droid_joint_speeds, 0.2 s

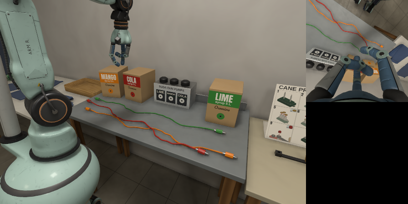R joints 15 -12 109 8 78 -107, 320 -53 361, 0 11 -99, 0 99 11, 27, tips 0 29 101, 15 9 146, -15 9 146. Torso joints 286. Base. Camera -274 -561 532, 78 45 -44, 49 -87 -2

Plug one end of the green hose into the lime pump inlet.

[-0.59, 0.19, 0.12, 0.07, -0.37, 0.51, 0.82, 0.000, 0.000, 0.000, 0.000, 0.000, 0.000, 0.000, 0.000, 0.000, 0.000, 0.000, 0.000, 0.00]
